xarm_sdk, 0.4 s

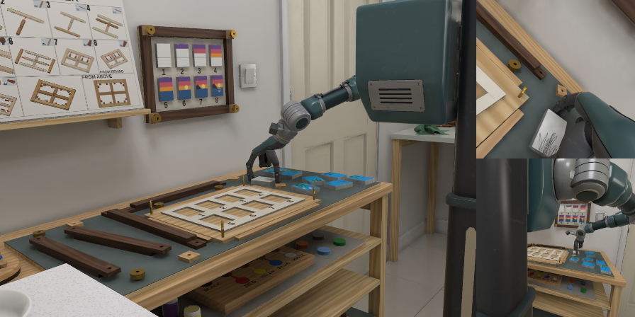R 560 -133 31, 0 0 -100, 98 18 0, 78, tips 15 0 125, 24 93 126, 6 94 125, -10 40 66, -21 39 59. Base. Camera -322 891 357, 68 -70 -19, -72 -69 -4
arm.set_servo_cartesian([560.3, -133.0, 30.5, -180.0, 0.2, 100.3])
arm.set_gripper_position(693)
arm.move_thumb(15.1, 0.2, 124.6)
arm.move_index(23.6, 93.4, 125.5)
arm.move_middle(6.1, 93.6, 125.3)
arm.move_ring(-9.7, 40.1, 66.4)
arm.move_little(-21.4, 39.4, 59.5)
base.move(0.0, 0.0, 0.0)

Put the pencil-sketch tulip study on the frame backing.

arm.set_servo_cartesian([561.1, -132.9, 28.9, -179.9, 0.1, 100.2])
arm.set_gripper_position(623)
arm.move_thumb(15.1, 4.2, 124.6)
arm.move_index(23.6, 89.4, 125.5)
arm.move_middle(6.0, 88.6, 125.3)
arm.move_ring(-9.7, 40.1, 66.5)
arm.move_little(-21.2, 39.5, 59.5)
base.move(-0.1, 0.1, 0.0)
